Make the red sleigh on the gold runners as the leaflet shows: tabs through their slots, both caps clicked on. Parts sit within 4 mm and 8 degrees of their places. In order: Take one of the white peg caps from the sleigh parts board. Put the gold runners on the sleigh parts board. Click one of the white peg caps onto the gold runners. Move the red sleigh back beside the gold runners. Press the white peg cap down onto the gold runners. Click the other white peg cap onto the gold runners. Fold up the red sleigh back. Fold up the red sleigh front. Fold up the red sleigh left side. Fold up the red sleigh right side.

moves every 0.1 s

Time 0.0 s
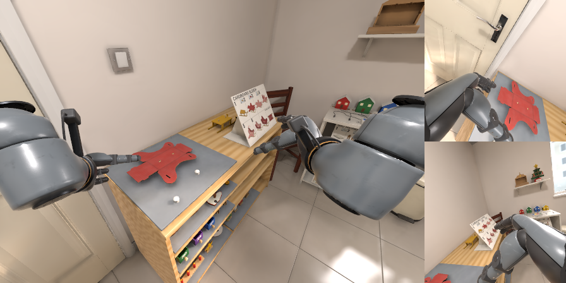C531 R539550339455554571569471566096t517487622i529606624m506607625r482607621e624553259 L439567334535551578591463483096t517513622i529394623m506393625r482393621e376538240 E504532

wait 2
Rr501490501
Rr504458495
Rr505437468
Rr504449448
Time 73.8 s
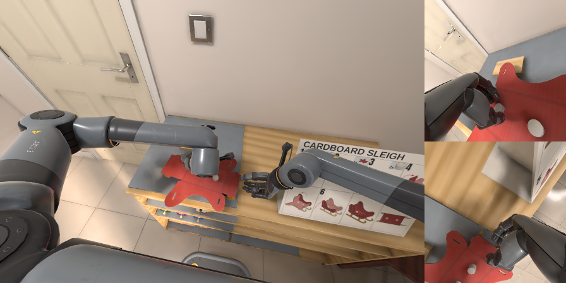C550 R531638317417547529544588485029t517524624i526569625m506570625r487540566e623569252 L485639332500600500554500416029t517476624i526430625m506430624r487460567e413566311 E510550

L499511499
L500506499
hold
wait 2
Lt500494500i500505500m500504500
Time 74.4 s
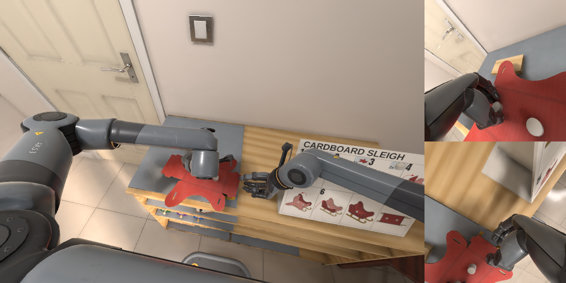C550 R531638317417547529544588485029t517524624i526569625m506570625r487540566e623569252 L485641332500600500554500416029t517476624i526430625m506430624r487460567e414567311 E510550

hold
Li499506500m500504501
Lt500493499i499506499m500504500
Lt501493500i499506500m500505500
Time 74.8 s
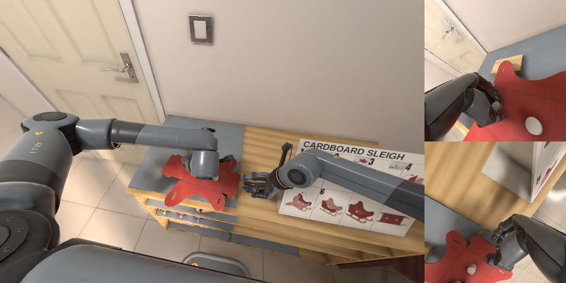C550 R531638317417547529544588485029t517524624i526569625m506570625r487540566e623569252 L485640332500600500554500416021t516473624i525436625m506434625r487460567e414567312 E510550

Li500505500m500506500
Lt501493500i500499500m500500499
Lt501491499m500499499
Lt501491497i500505498m500504498r500500499
Lt501486496i499510498m500509498r500500497
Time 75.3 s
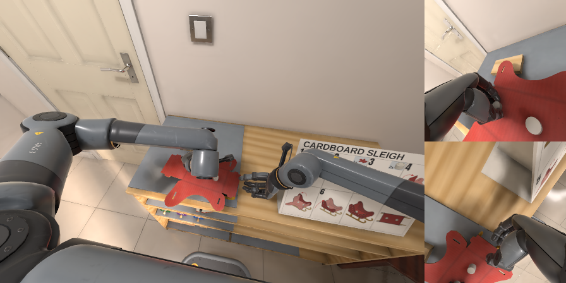C550 R531638317417547529544588485029t517524624i526569625m506570625r487540566e623569252 L485640332500600500554499416016t516469625i525437625m506436625r487460567e414567312 E510550

Lt502482494i499513497m500511497
Li499510497r500500497
Lr500500497
Lr500500497
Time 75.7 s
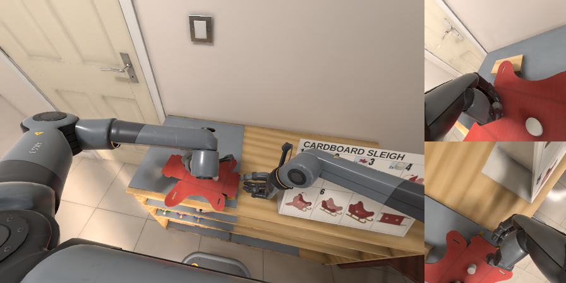C550 R531638317417547529544588485029t517524624i526569625m506570625r487540566e623569252 L485640332500600500554500416013t516469624i525440625m506438625r487460563e414567311 E510550

L499501500r500500497
L499500500
L499499500r500499497
L499498500t502484495i499507498m500507497
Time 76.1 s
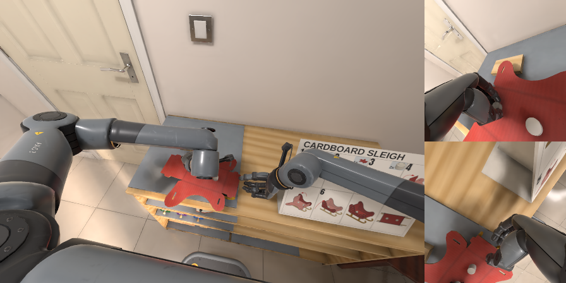C550 R531638317417547529544588485029t517524624i526569625m506570625r487540566e623569252 L485640332500600500554500416013t516469624i525440625m506438625r487460560e414567311 E510550

Lt502486496i499506498m500506497r500499498
L500498500r500499498
hold
Lr500499499
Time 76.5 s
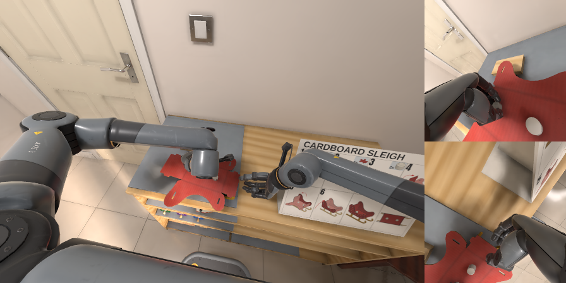C550 R531638317417547529544588485029t517524624i526569625m506570625r487540566e623569252 L485640332500600500554500416014t516469624i525440625m506438625r487458557e414566311 E510550

hold
L500501500t501493498i500504499m500503499
L500502500t501500500i500501500m500501500
L500503500t500501500i500499500m500499500
Lt500501500i500498500m500498500r500501500
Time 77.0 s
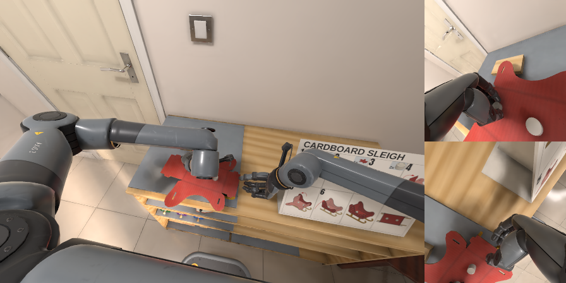C550 R531638317417547529544588485029t517524624i526569625m506570625r487540566e623569252 L485640332500600500554500416016t516471624i525439625m506437625r486458556e414567311 E510550

L500498499t500502500i500497500m500497500
L500491500t500503500i500497500m500497500
L498481501499499499500t500507500i501492500m500493500r500501504
L494472502498498497500t501505500i501494500m500495500r500501505
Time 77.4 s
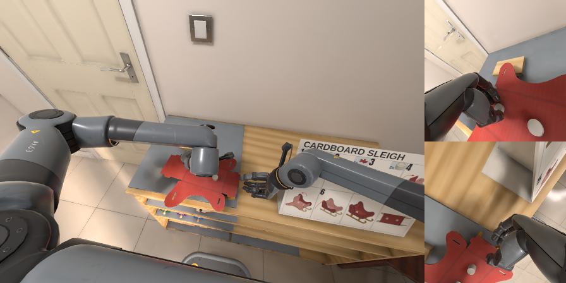C550 R531638317417547529544588485029t517524624i526569625m506570625r487540566e623569252 L485636332500600499555499416024t516474624i525434625m506433625r487459557e413565311 E510550

L488473505495496493500m500497500r500502506
L482482508492493490500t501500499r500501506
L478490509490491488500t500499499r500500505
L477494510490491487500
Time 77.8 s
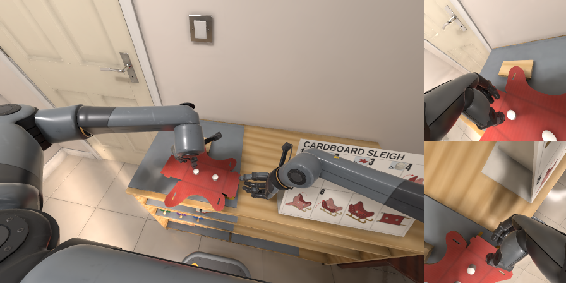C550 R531638317417547529544588485029t517524624i526569625m506570625r487540566e623569252 L478628335514598490561483422030t517476624i526430625m506430625r487460565e401557305 E510550

L476497510490491487500
L476499509490491487500r500500501
R500497501 L476500509490491487500
R499493502 L476501509490491487500
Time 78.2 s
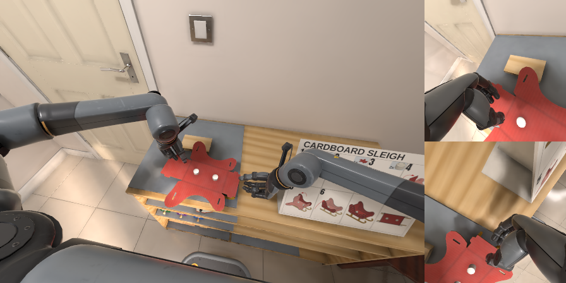C550 R531637317417547529544588485029t517524624i526569625m506570625r487540566e623569252 L469627338535591479565460435030t517476623i526430625m506430625r487460567e391552294 E510550

R493488505 L476502509490491487500
R485483509 L476503509490491487500
R476485512500499500500 L477504509490491487500
R468492513 L478506509490491487500
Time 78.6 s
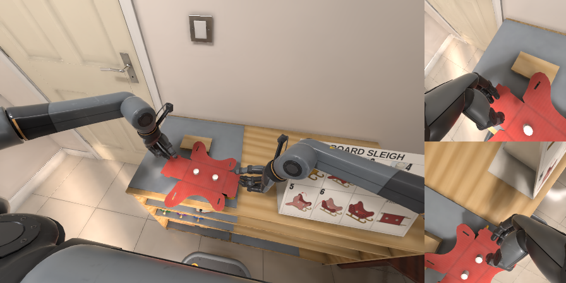C550 R525631321416547529544588485029t517524624i526569625m506570625r487540566e621570258 L460628342555579472563439452030t517476623i526430625m506430625r487460567e385550286 E510550

R463497513 L478509508490491487500
R463498513 L480511507490491487500
R466499511 L482514506490491487500
R472502509 L483517505490491487500
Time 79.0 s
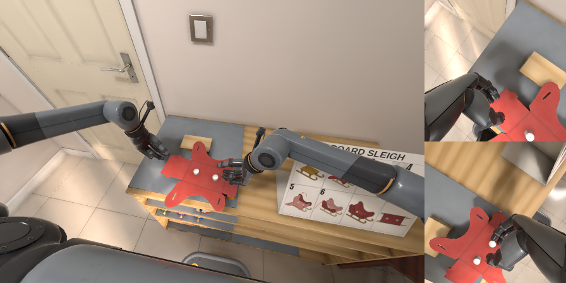C550 R510631326416547528544588485029t517524624i526569625m506570625r487540566e611576271 L452632345573562469554421471030t517476623i526430625m506430625r487460567e383552282 E510550

R481505506 L486517504492492488500
R491508503 L489514504494494491500
R497509501 L493509502496496495500
R499508500 L497504500498498498500
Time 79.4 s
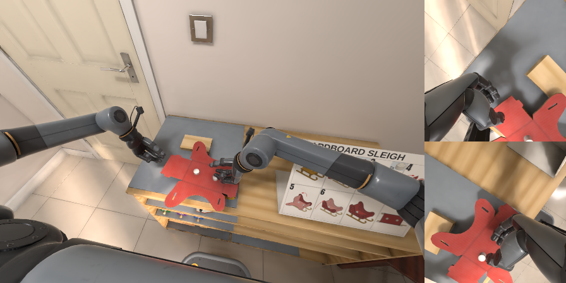C550 R505634328416547528544588485029t517524624i526569625m506569625r487540566e607578274 L447637346583548471545412484030t517476623i526430625m506430625r487460567e383558281 E510550

R500505500 L500501500499499499500
L500500500
Rm500504501
Rm500506501
hold
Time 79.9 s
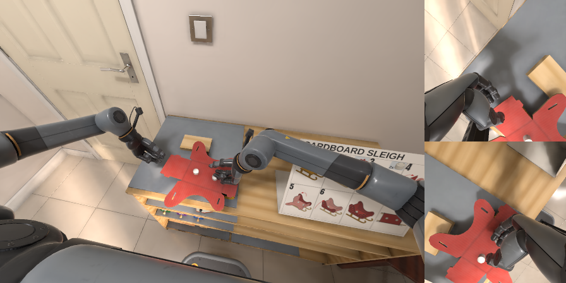C550 R504635328416547528544588485027t517524624i526569625m506566624r487540566e607579275 L447637347584547471544412485030t517476623i526430625m506430625r487460567e383558281 E510550

Rm500507502 L501502500
Rm500508502 L502507499
L505512497
Rm500509502 L510515495
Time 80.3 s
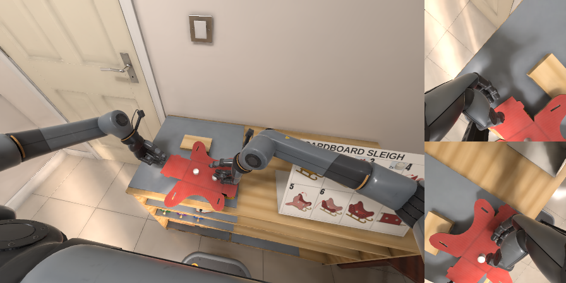C550 R504634328416547528544588485027t517524624i526569625m506567624r487540566e607579275 L449641346584547471544412485030t517476623i526430625m506430625r487460567e383560282 E510550

Rm500509502 L515511494
Rm500509502 L519504493
Rm500510502 L520500493
L516499495
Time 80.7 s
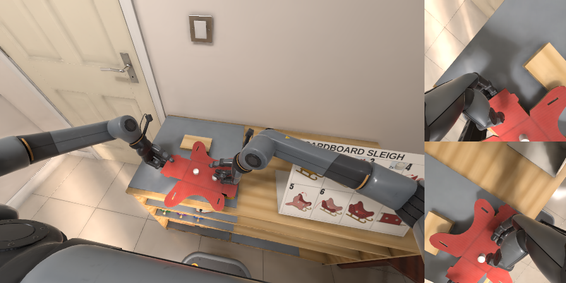C550 R504634328416547528544588485028t517524624i526569625m506568624r487540566e606579275 L456643343584547471544412485030t517476623i526430625m506430625r487460567e384562283 E510550

Rm500510502 L509495497
L504490499
L503482500
Rm500510503 L505473499
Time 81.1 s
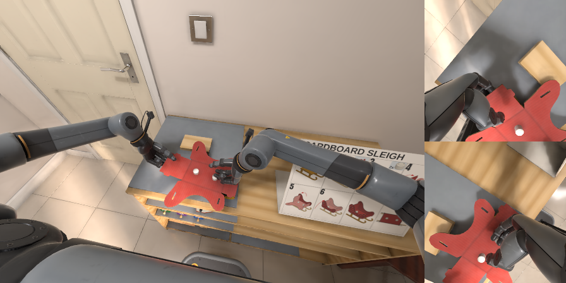C550 R504634328416547528544588485028t517524624i526569625m506568624r487540566e607579275 L458638342584547472544412485030t517476623i526430625m506430625r487460567e384560283 E510550

L510468498
L516468496i500501499m500501499
Rm500510502 L521473494
L526478492m500502499
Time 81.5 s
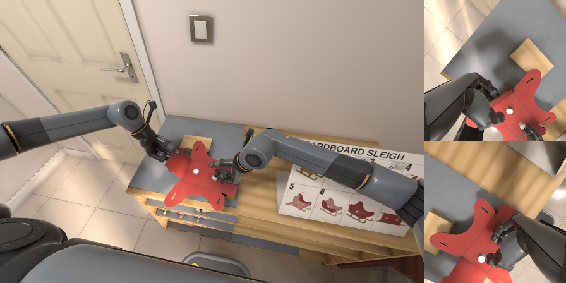C550 R504634328416547528544588485029t517524624i526569625m506569624r487540566e607579275 L466624340583547472545412485030t517476623i526430624m506429624r487460567e383554283 E510550

L530484490i500502500
Rm500511502 L532492489
L533500489i500500501m500502500
L533507490i500499500
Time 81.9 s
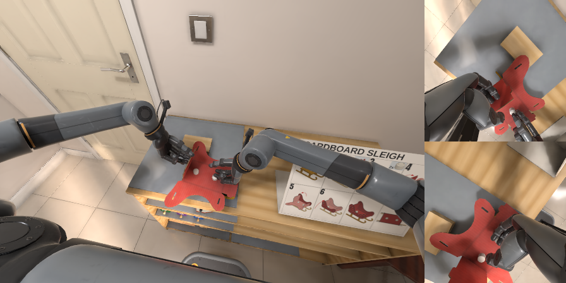C550 R504634328416547528544588485029t517524624i526569625m506569624r487540566e607579275 L478621335584547472545412485029t517476623i526431625m506430624r487460567e385556287 E510550

L529511491
Rm500511503 L521512493m500499500
L514512495
L511511497
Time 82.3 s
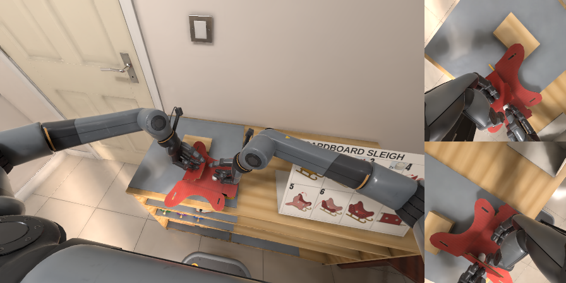C550 R504634328416547528544588485029t517524624i526569625m506569625r487540566e607579275 L488627332584547471544412485029t517476623i526430624m506430624r487460567e389561291 E510550

L508509498
L505507499
L503505499
L503504499
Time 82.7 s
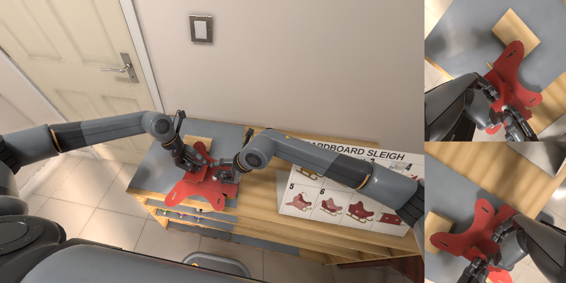C550 R505634329416547528545588485029t517524624i526569625m506570625r487540566e607579275 L490629332583547472545412484028t517476623i525432624m506432624r487460567e391563292 E510550

R500504500 Lm500498501
Li500498501
Lm500497502
Li500497501m500496502
Li500496501
R502502499 Lm500495501
R507498497 Li500495501
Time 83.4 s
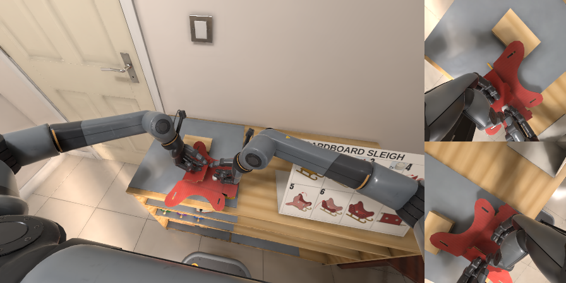C550 R505634328416547528545588485029t517524624i526569625m506570625r487540566e607578275 L490629332583548472545412484027t517476623i525432624m506432624r487460567e391563293 E510550

R516492494
R527485490m500506500 Lm500494502
R536487487m500495498 Li501494501
R542496484m500491498
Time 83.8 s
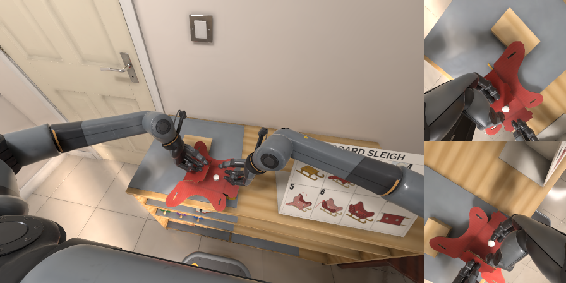C550 R513629325416547529544588485034t517524624i526569625m506579627r487540566e615573267 L491629331583547472545412484028t517476623i525431625m506431625r487460567e391563292 E510550

R540508485
R534520487m500495499
R524522491
R515517495 Lm500496500
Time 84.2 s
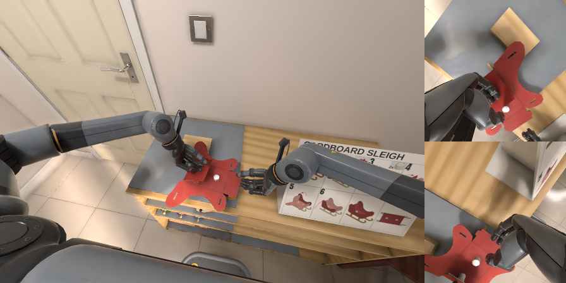C550 R530635318416547529544588485029t517524624i526569625m506570625r487540566e623569254 L491629331583547472545412484029t517476623i526431625m506430625r487460567e391563292 E510550

R508510498
R504505500
hold
hold
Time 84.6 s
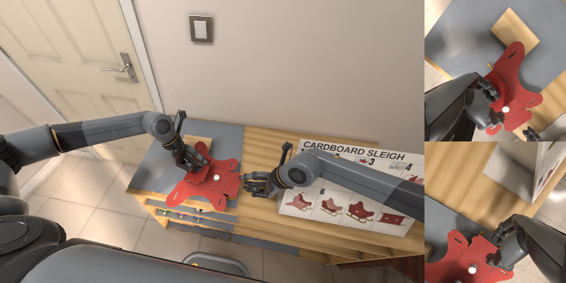C550 R532638318416547528544588485029t517524624i526569625m506570625r487540566e623570252 L491629331584547472545412484029t517476623i526431625m506430624r487460567e391563292 E510550

Li500495500
R500500500
hold
R500503500 Lm500496501
R499509500500501500500
R495513502
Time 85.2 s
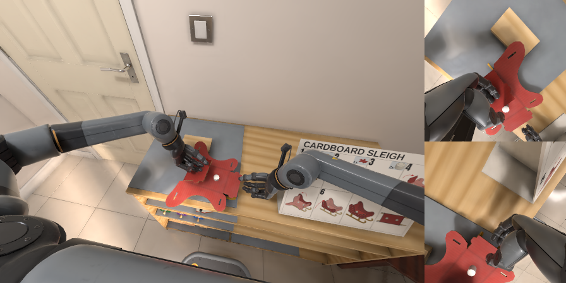C550 R532640318416547529544588485029t517524624i526569625m506570625r487540566e623571252 L491629331583547472545412484029t517476623i526430624m506430624r487460567e391563292 E510550

R488514504
R484510505
R485504505
R490496504
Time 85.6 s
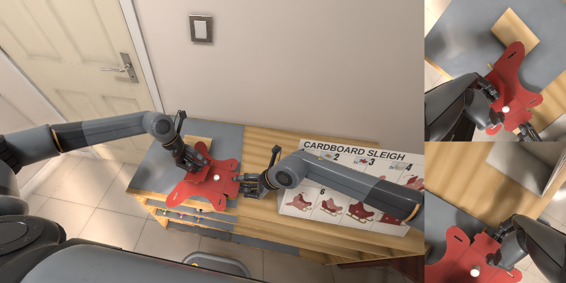C550 R525644319417547529544588485029t517524624i526569625m506570625r487540566e620575256 L491629331583547472545412484029t517476623i526430624m506430624r487460567e391563292 E510550

R495491502 Li500497501
R498486501
R498483501
R495482502 Lm500497502
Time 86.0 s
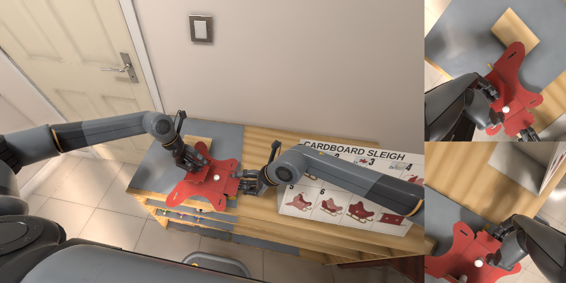C550 R524639320417547529544588485030t517524624i526571625m506571625r487540566e620574258 L491629331583547472545412484029t517476623i526430625m506430624r487460567e391563292 E510550

R492482503
R489483504
R486486505i500498500 Li500497501
R484490505i500497500m500497500
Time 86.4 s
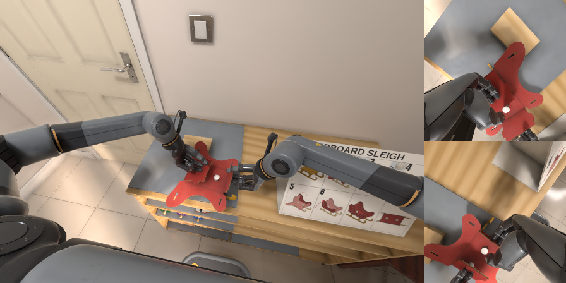C550 R519631322417547529544588485031t517524624i526570625m506572625r487540566e618573262 L491629331583547472545412484029t517476623i526430625m506430625r487460567e391563292 E510550

R482494506m500497499 Lm500497500
R482499506i500499500m500496499
R482503506i500501500
R484506506m500499500
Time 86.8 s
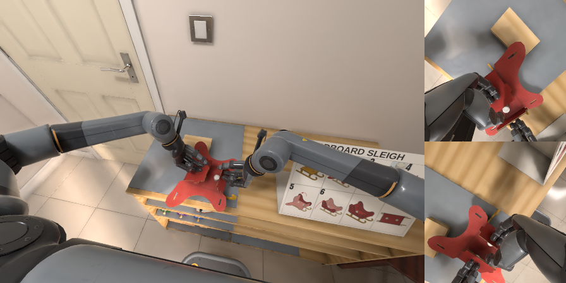C550 R511631324417547529544588485028t517524624i526570625m506568624r487540566e613576268 L491629331583547472545412484029t517476623i526430625m506430625r487460567e391563292 E510550

R486507505m500501500
R489508504
R492507503
R495505502
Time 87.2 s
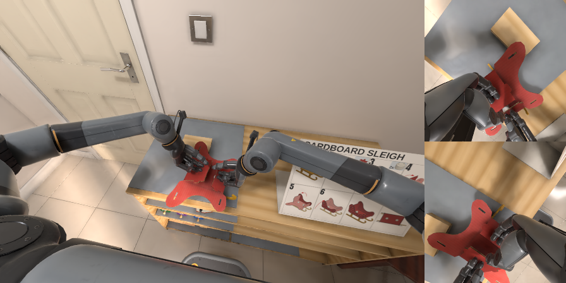C550 R507634326417547529544588485028t517524624i525569625m506569624r487540566e609578272 L491629331584547472545412484029t517476623i526430625m506430625r487460567e391563292 E510550

R498503501
R498503501m500501501
Ri500502500m500502501 Li500497500
hold
Ri500503500m500503501
Ri500503500m500504501 Lm500498500
Ri500504501
hold
Rm500504502
R498502501m500505502
Ri500504501
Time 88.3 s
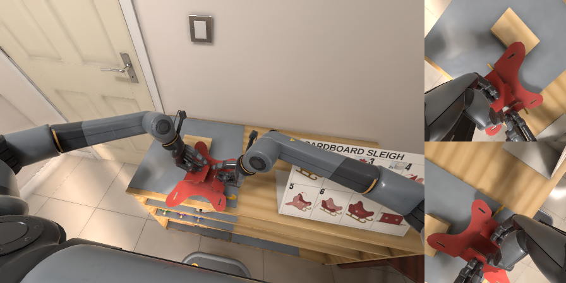C550 R507634326417547529545588485028t517524624i526569624m506569625r487540566e609579272 L491629332583547472545412484029t517476623i526430625m506430624r487460567e391563293 E510550

Lm500498501
hold
hold
Ri500504501m500505501
hold
hold
Rm500505500
Ri500504501
Ri500505501 Li500498500
hold
hold
Li500499501m500499501
hold
hold
Lm500499500
Rm500504502
hold
hold
Lm500498500
Rm500504501
Li500498500
hold
hold
hold
Ri501506501
Rm500503501
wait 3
Ri501506500
Rm500503500
hold
hold
Rm500503501
Ri500505501
hold
Ri500505502
Lm500498501
hold
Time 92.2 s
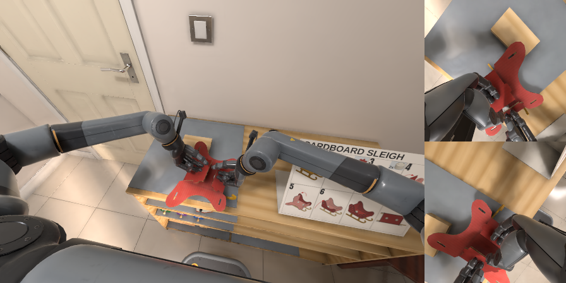C550 R507634326417547529545588485029t517524624i526570625m506570625r487540566e609578272 L490629332583547472545412484029t517476623i526430625m506430625r487460567e391563293 E510550

Ri500505501
hold
Rm500502501
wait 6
L498499500
L494495502
L486488506
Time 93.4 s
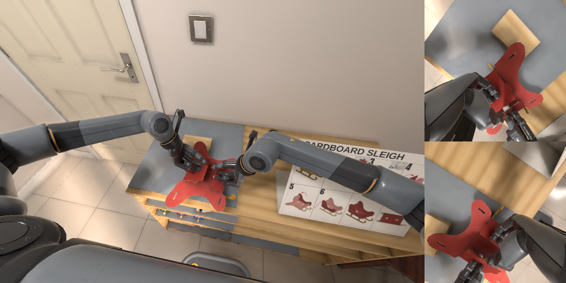C550 R507634326417547529544588485029t517524624i526569625m506570625r487540566e609579272 L489627332583547472545412485030t517476623i526429625m506429625r487460567e390563292 E510550

L476482509m500501499
L468483511i500501500
Ri501506501 L463489513
L464500517
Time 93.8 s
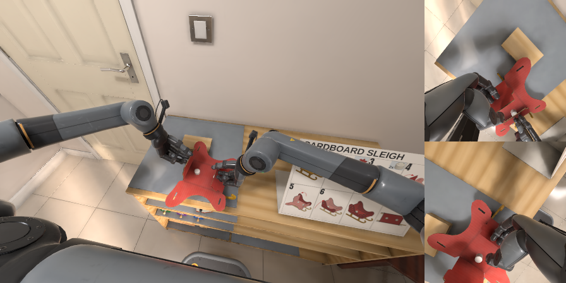C550 R507634326417547529544588485029t517524624i526569625m506570625r487540566e609579272 L475621337583547472545412485030t517476623i526430625m506430624r487460567e385556286 E510550

L468510521
Rm500502500 L476520528
L487527537
L499530542e522526526
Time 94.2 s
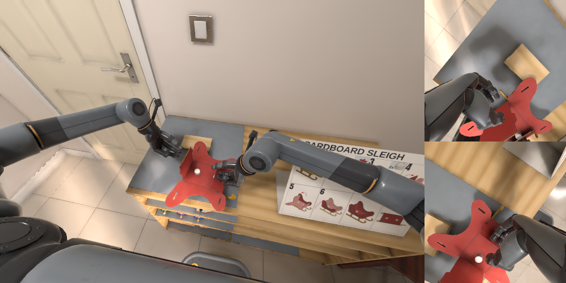C550 R507634326417547529544588485029t517524624i526570625m506570625r487540566e609579272 L466630350584546471544411485029t517476623i526430625m506430624r487460567e387561288 E510550

Ri501506500 L509528541e527523529
L516524539
L519521536
L517517530
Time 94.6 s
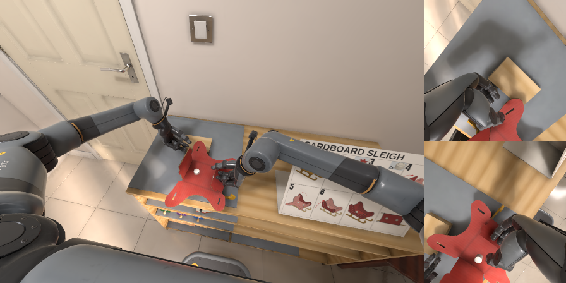C550 R506634326417547529544588485030t517524624i526571624m506570624r487540566e609579272 L473640366584546471544411485029t517476623i526430625m506430624r487460567e400571300 E510550

Rm500501501 L512511520
L507506511
L503503505
Ri500504501m500501500 L502501503
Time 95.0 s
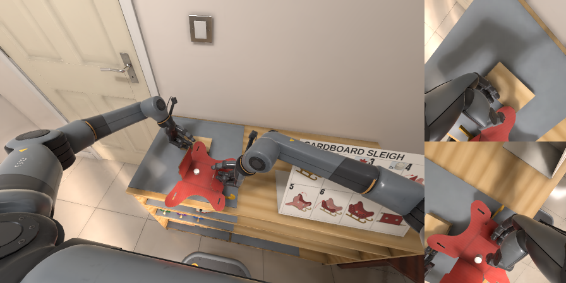C550 R506634326417547529544588485030t517524624i526571624m506570625r487540566e609579272 L475643370584547471544411485029t517476623i526430625m506430624r487460567e406573304 E510550

hold
hold
Ri500503502
hold
hold
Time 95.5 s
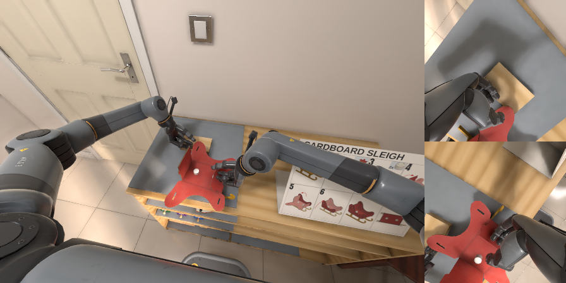C550 R507634326417547529544588485029t517524624i526570625m506570625r487540566e609579272 L475643371584547471544412485029t517476623i526430625m506430624r487460567e406573304 E510550

hold
Ri500504500m500499500
R503499499
R507494497i500505500
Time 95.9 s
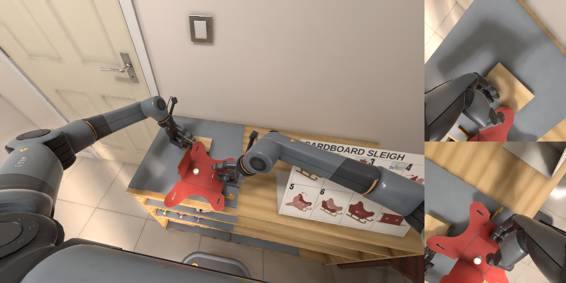C550 R507634326417547529544588485030t517524624i526571625m506570625r487540566e609579272 L475643371584547471544412485029t517476623i526430625m506430624r487460567e406573304 E510550

R514488494
R524484491499500499500i500502500
R523481491499498496500i500500499
R513480495498493490500i500497499
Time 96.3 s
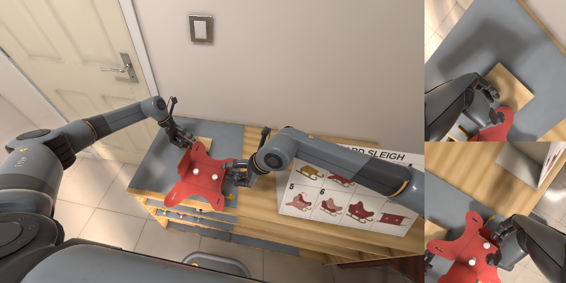C550 R515628323418549528547587485031t517524624i526574625m506569625r487540566e615573267 L475643371584547471544412485029t517476623i526430625m506430624r487460567e406573304 E510550

R501482500496491485500i500496500
R492484504495492483500i500497500
R483488507495494483500
R475493510496497482500
